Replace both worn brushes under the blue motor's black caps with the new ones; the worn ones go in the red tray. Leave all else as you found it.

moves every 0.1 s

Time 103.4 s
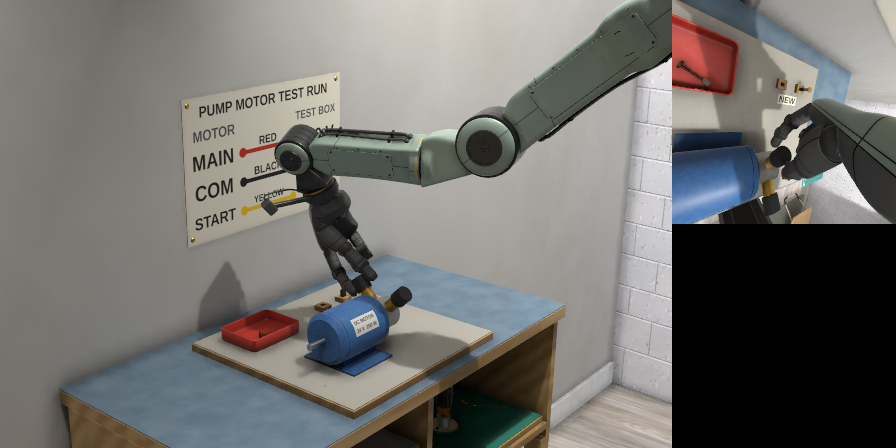C517 R511654660553571454501554584003t500541649i539572649m508554583r487549575e562583628

Rt511515499i493486496
Rt513514498i492486495
Rt514508500i494490497
Rt514508499i494490496
Rt515509498i494489495
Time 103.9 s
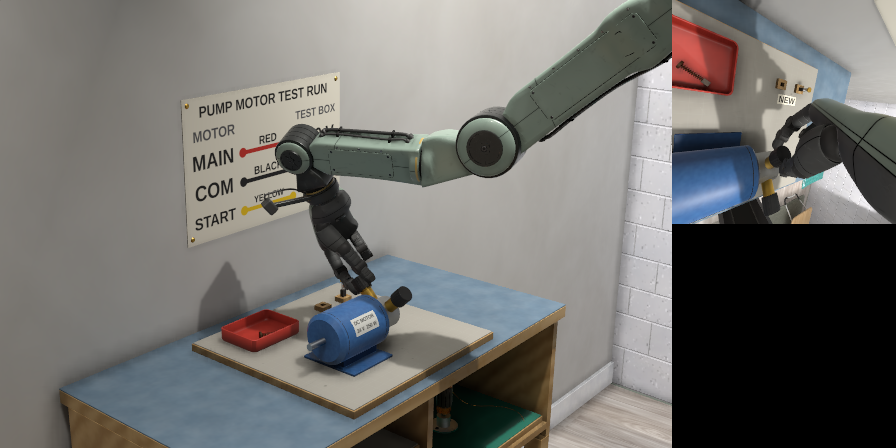C517 R511654660553571454501554584003t506541649i534572650m508554583r487549575e562583628

Rt514511497i493489495
Rt514512496i493489495
Rt515514495i494488495
Rt514516495i495487495
Rt512517495i496486495
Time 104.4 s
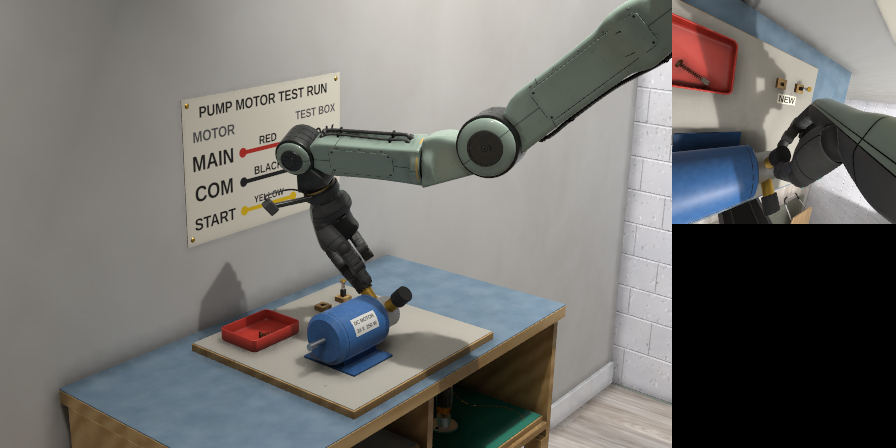C517 R511654660553571454501554584010t515536649i524576649m508554583r487549575e562583628

Rt510518495
Rt502499499i498503500
Rt501496499i500506500
Rt500496499i502505500
Rt494499500i507502500
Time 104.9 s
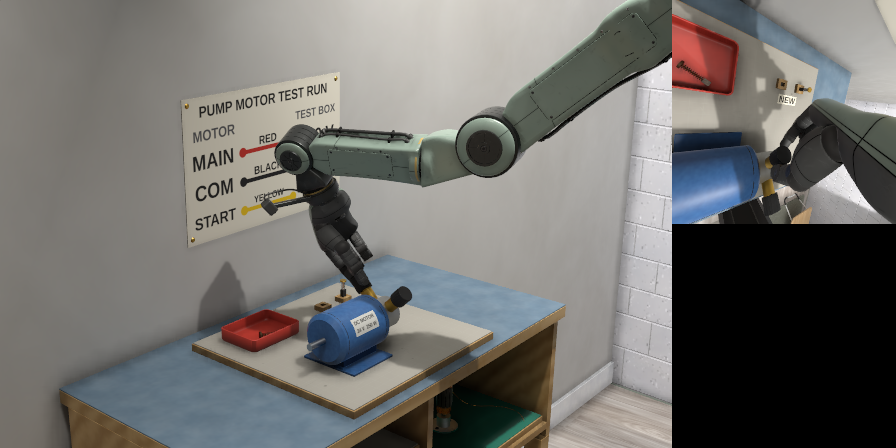C517 R511654660553571454501554584017t518531648i522582649m508554583r487549575e562583628

Rt487504500i513497500
Rt484509500i515492500
Rt488510500i510491500
Rt498511500i502490499
Rt508513499i495487497
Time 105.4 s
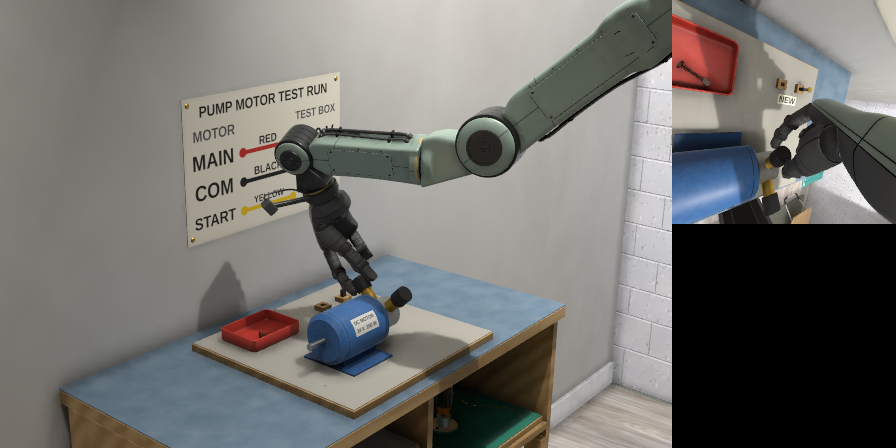C517 R511654660553571454501554584000t501543649i538570649m508554583r487549575e562583628

Rt513515498i492485495
Rt514509500i493489497
Rt514508499i494490496
Rt514509499i494489496
Rt514510497i494489495
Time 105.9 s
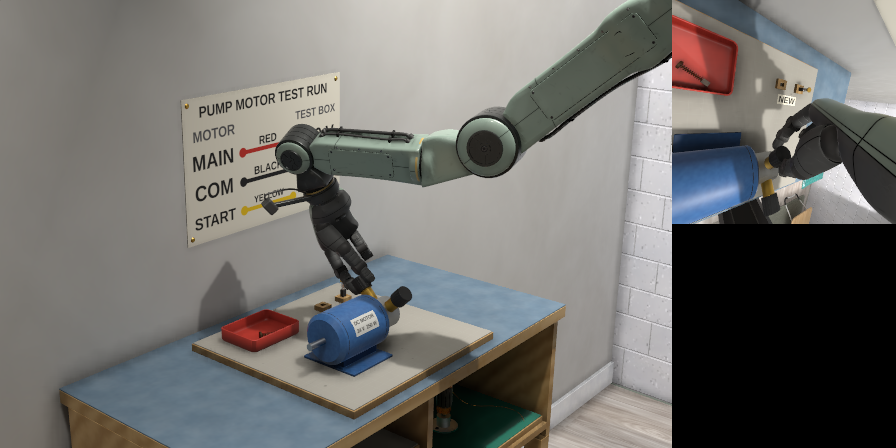C517 R511654660553571454501554584003t507541649i533572650m508554583r487549575e562583628

Rt514511497i493489495
Rt515513496i493488495
Rt515515495i494487495
Ri495486495
Rt511518495
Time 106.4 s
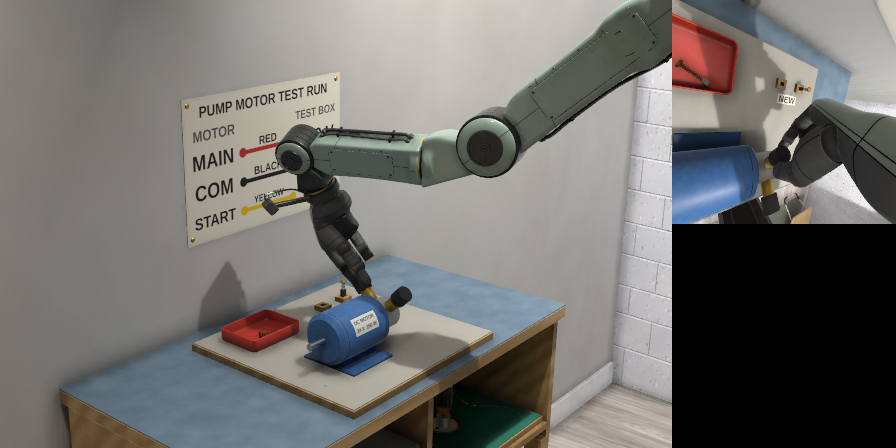C517 R511654660553571454501554584011t516535649i522576649m508554583r487549575e562583628

Rt504500499i498502499
Rt502497499i500505500
Rt500496499i500505500
Rt496498500i504503500
R500500500t489502500i511499500
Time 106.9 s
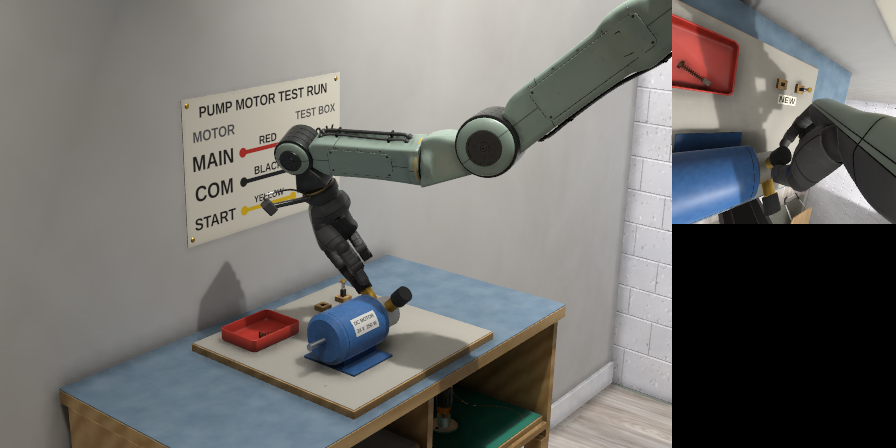C517 R511654660553571454501554584017t515531649i524582649m508554583r487549575e562583628

Rt484507500i515494500
Rt486510500i513491500
Rt494510500i505491500
Rt505512499i497489498
Rt512515499i493486496
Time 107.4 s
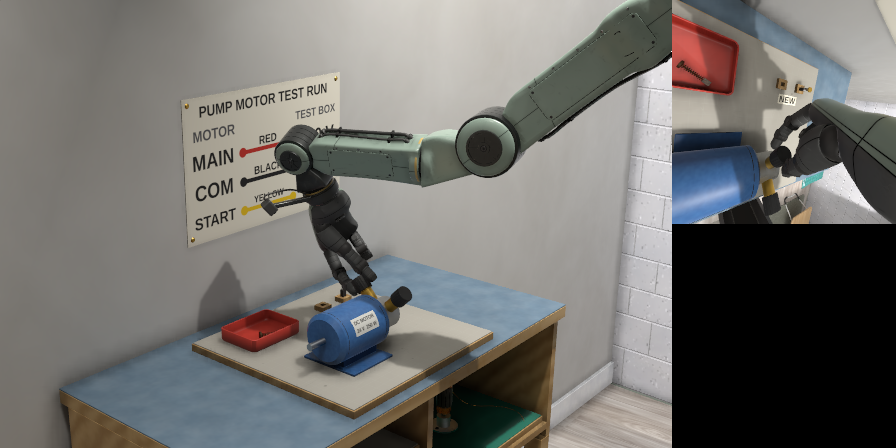C517 R511654660553571454501554584000t502544649i537570649m508554583r487549575e562583628

Rt515509499i494489496
Ri494489496
Rt514509499
Rt513510498i493489495
Rt515511497i493489495
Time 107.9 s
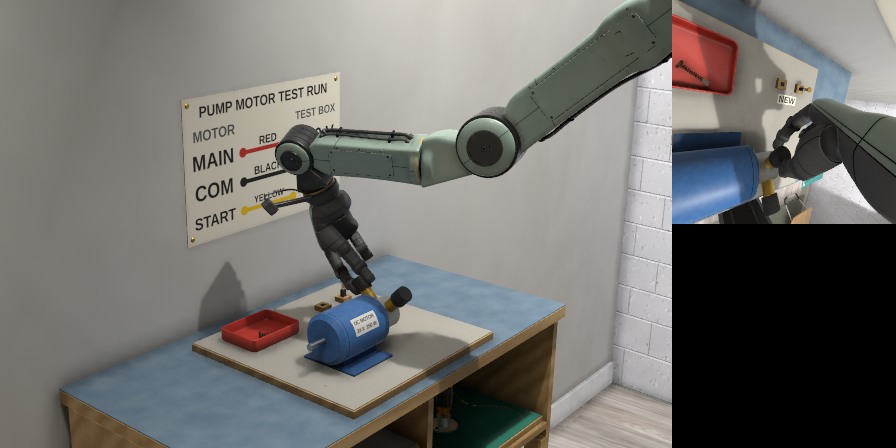C517 R511654660553571454501554584005t507540649i532573650m508554583r487549575e562583628

Rt515512496i492489495
Rt515514495i494487495
Rt513516495i495486495
Rt512517495i497486495
Rt504500499i496501499
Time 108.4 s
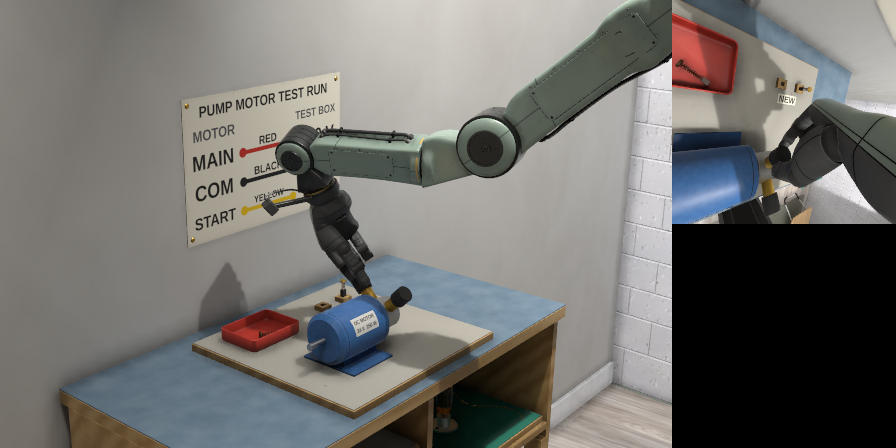C517 R511654660553571454501554584011t518535649i522577649m508554583r487549575e562583628

Rt502498499i498504500
Rt501497499i500505500
Rt498498500i502503500
Rt491500500i508500500
R501500500t485505500i514496500
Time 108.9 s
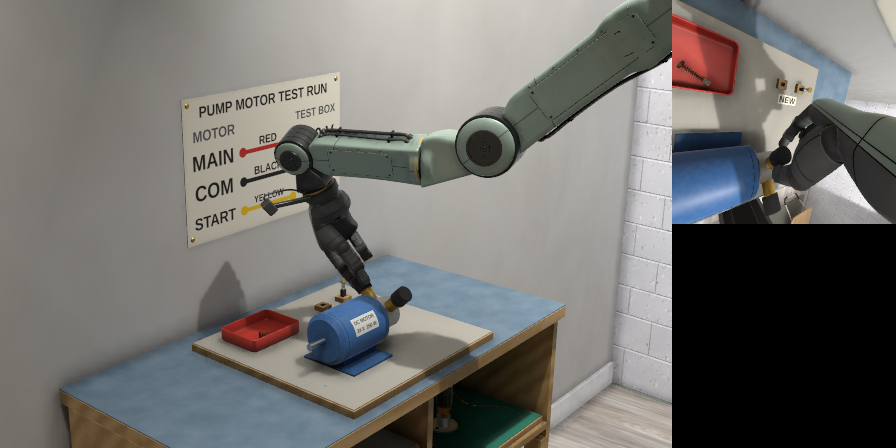C517 R511654660553571454501554584017t515532649i524581649m508554583r487549575e562583628

Rt484509500i515492500
Rt490510500i509491500
Rt501511500i501490499
Rt510514499i494487497
Rt513515498i492485495
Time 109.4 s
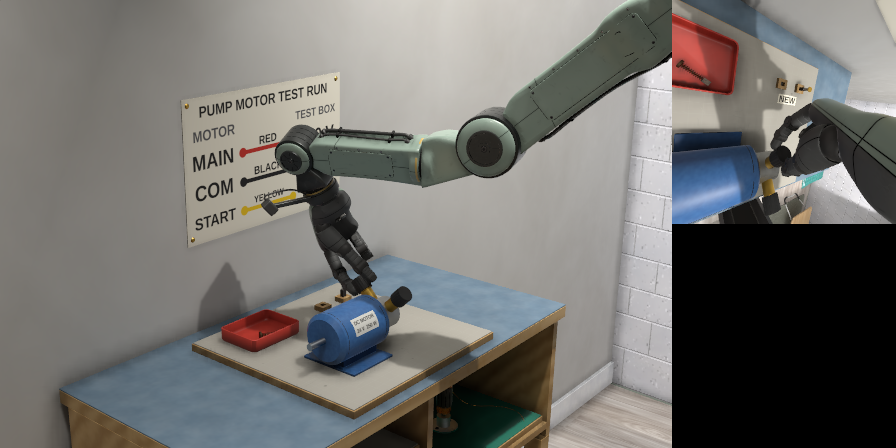C517 R511654660553571454501554584000t503544649i537570649m508554583r487549575e562583628

Rt514509499i493489496
Rt514508499
Rt515509498i494490495
Rt515511497i493489495
Rt515512497i493489495
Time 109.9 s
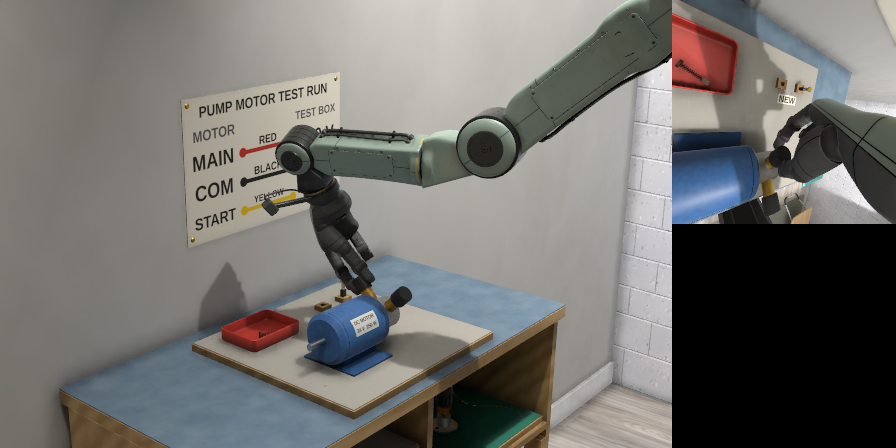C517 R511654660553571454501554584005t508539649i531574650m508554583r487549575e562583628

Rt515513496i493488495
Rt514515495i494487495
Rt513516495i495486495
Rt511517495
Rt504499500i498502500
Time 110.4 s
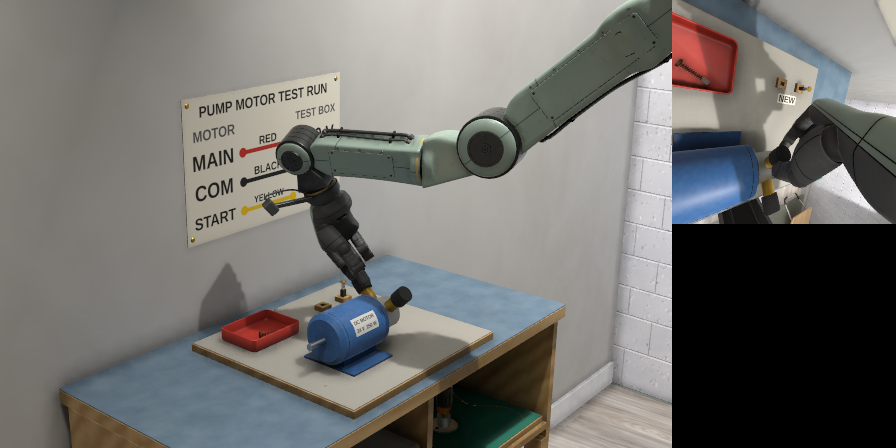C517 R511654660553571454501554584011t518535649i521577649m508554583r487549575e562583628

Rt502496499i500505500
Rt500496499i501505500
Rt495499500i506502500
Rt487503500i511498500
Rt484508500i515493500
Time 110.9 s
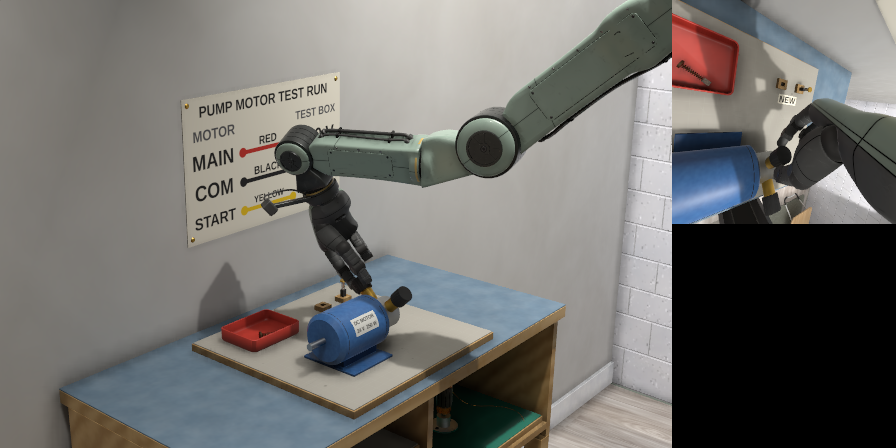C517 R511654660553571454501554584015t509533649i530580650m508554583r487549575e562583628

Rt486509500i512492500
Rt496510500i504491499
Rt507513499i496488497
Rt513515498i492485495
Rt514509500i493489497
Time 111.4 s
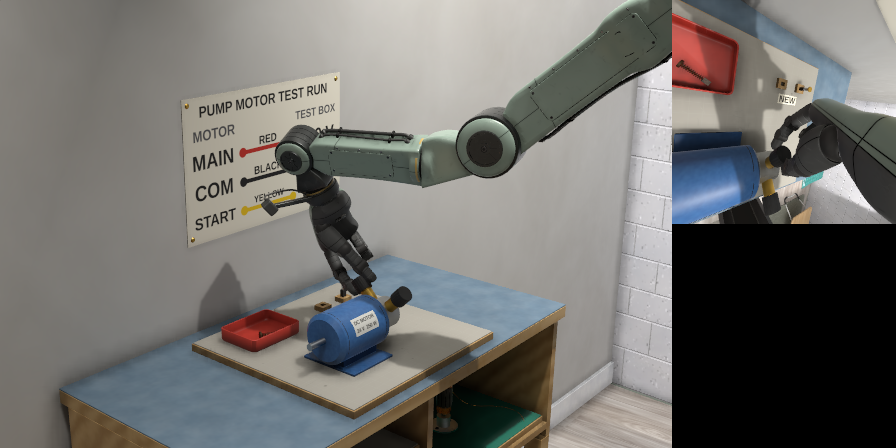C517 R511654660553571454501554584000t503544649i536570649m508554583r487549575e562583628

R500500500t514508500
Rt514509499i494489496
Rt514511497i494489495
Rt514512496i493489494
Rt514513495i493488494
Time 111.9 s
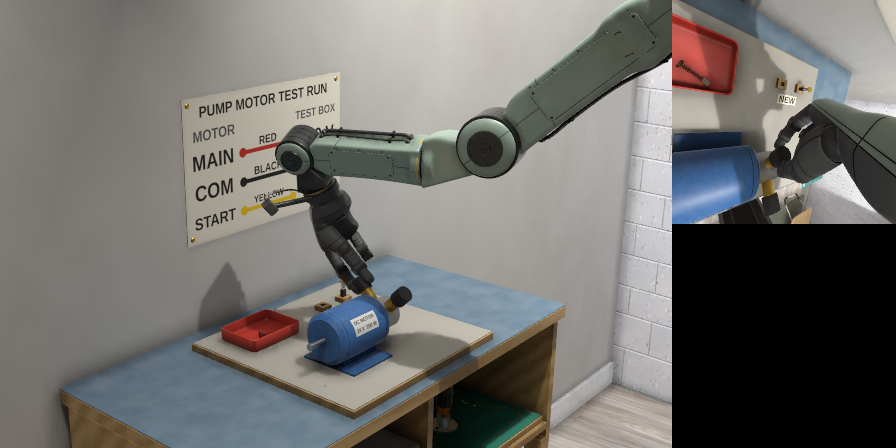C517 R511654660553571454501554584007t509538649i530574649m508554583r487549575e562583628

Rt515514495i494487495
Ri495486495
Rt512517495
Rt504500500i497502500
Rt501498499i499505500
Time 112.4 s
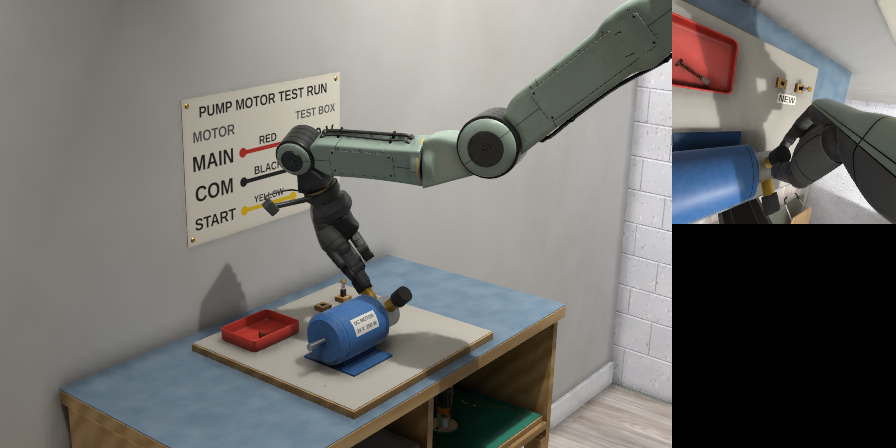C517 R511654660553571454501554584013t518534649i521578649m508554583r487549575e562583628

Rt501496499i500506500
Rt497498500i503503500
Rt491501500i510499500
Rt485506500i515494500
Rt485509500i514491500
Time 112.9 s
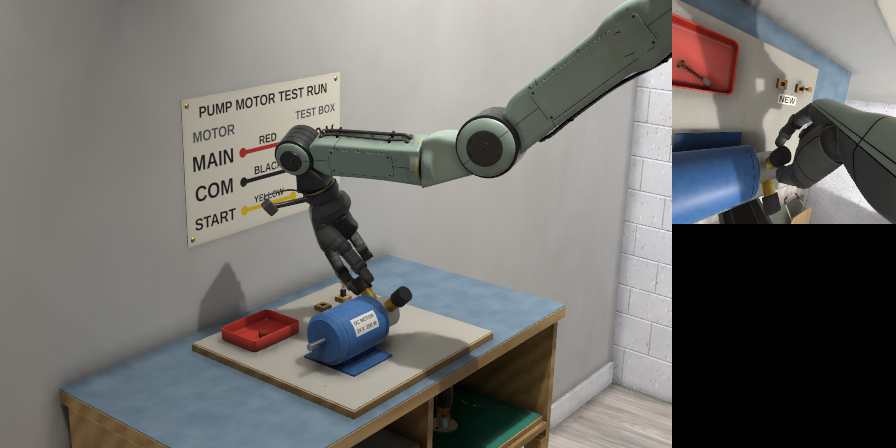C517 R511654660553571454501554584012t506535649i534578649m508554583r487549575e562583628

Rt492510500i507491500
Rt503512499i499490498
Rt511515498i493486496
Rt513514498i492486495
Rt514508500i494489497
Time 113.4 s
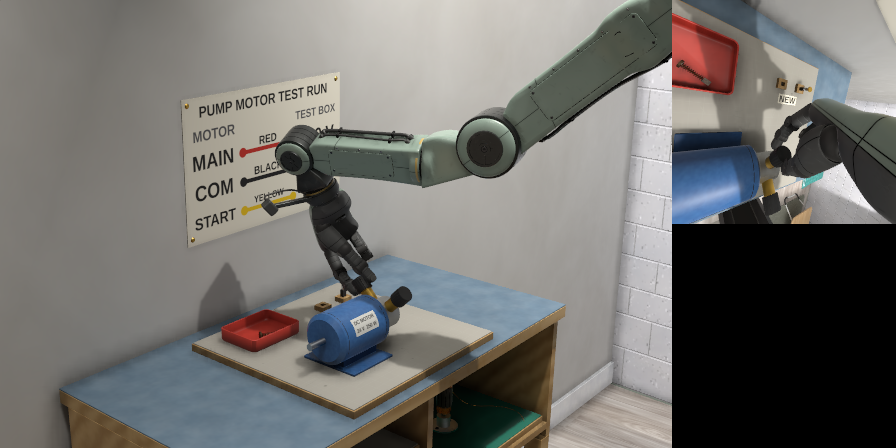C517 R511654659553571454501554584000t503544649i536571649m508554583r487549575e562583628

Rt514508499i494490496
Rt514509498i493489495
Rt514511497i492489495
Rt514512496i493488495
Rt514514496i494488495
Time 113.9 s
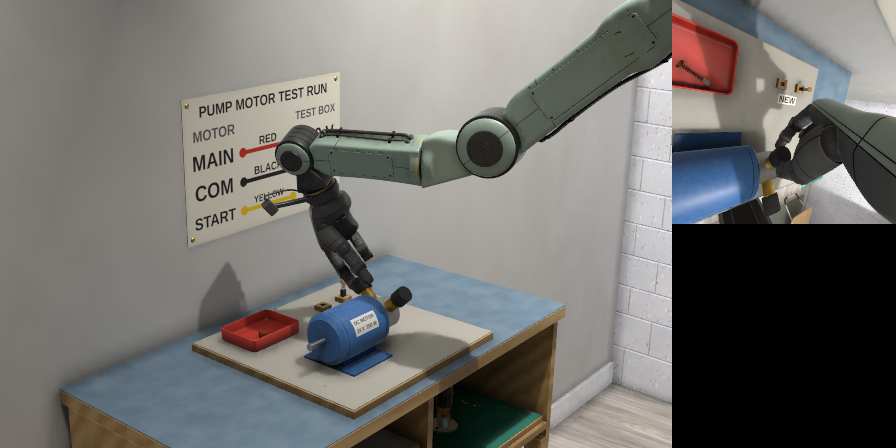C517 R511654660553571454501554584008t511537649i528575650m508554583r487549575e562583628

Rt514516495i495487495
Ri496486495
Rt510518494
Rt503499499i498503500
Rt501496499i499506500
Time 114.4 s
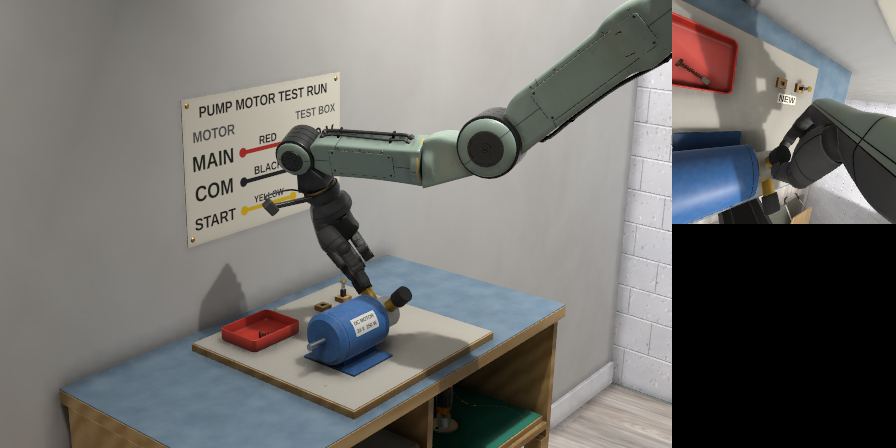C517 R511654660553571454501554584012t518534649i521577649m508554583r487549575e562583628

Rt499497500i501505500
Rt493499500i507502500
Rt486504500i513496500
Rt484508500i515492500
Rt489510500i511491500
